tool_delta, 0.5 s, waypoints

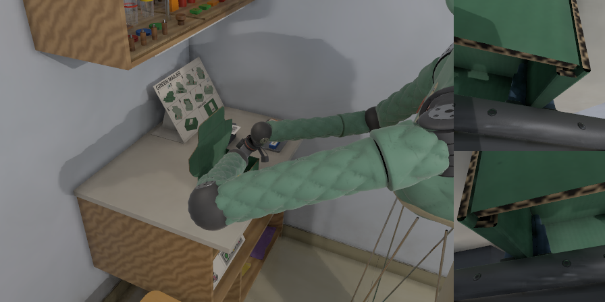R 48 1019 1464, -47 85 24, -45 0 -89, 9. L -52 1021 1257, -44 87 22, -46 0 -89, 9. Base. Camera 1048, 0 55 84, 100 -1 0

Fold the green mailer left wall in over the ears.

R500500493499500499521 L500499493500497499521 B500500500
